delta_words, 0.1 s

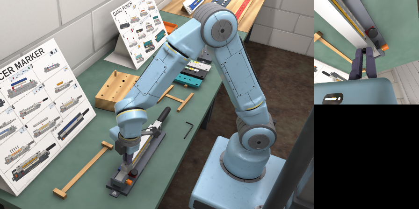R -25 769 681, -1 100 0, 67 0 -74, 8. Base. Camera 1717, 5 62 78, 100 -9 0

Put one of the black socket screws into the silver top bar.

R left 2 down 1 near 1 cw 28 close 8 B500500500
